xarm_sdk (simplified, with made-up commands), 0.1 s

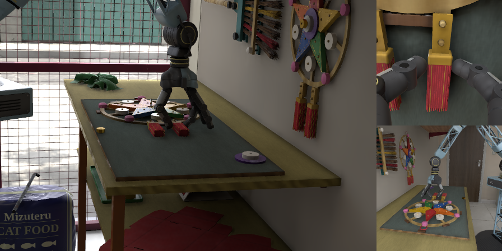R 649 -180 38, 1 -2 -100, 88 -47 2, 31, tips 0 -28 176, 30 98 175, 0 26 178, -30 98 176. Base. Camera -670 -1577 517, 68 69 -25, 72 -69 5
arm.set_servo_cartesian([649.0, -180.2, 38.0, 178.8, 0.6, 61.7])
arm.set_gripper_position(175)
arm.move_thumb(0.0, -28.3, 175.6)
arm.move_index(30.3, 98.1, 175.4)
arm.move_middle(0.0, 26.4, 177.7)
arm.move_ring(-30.3, 98.0, 175.6)
base.move(0.0, 0.0, 0.0)

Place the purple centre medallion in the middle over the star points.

arm.set_servo_cartesian([649.1, -180.2, 38.9, 178.8, 0.6, 61.7])
arm.set_gripper_position(194)
arm.move_thumb(0.0, -30.3, 175.6)
arm.move_index(30.3, 111.6, 167.4)
arm.move_middle(0.0, 28.1, 177.6)
arm.move_ring(-30.3, 112.5, 166.6)
base.move(0.2, 0.0, 0.0)
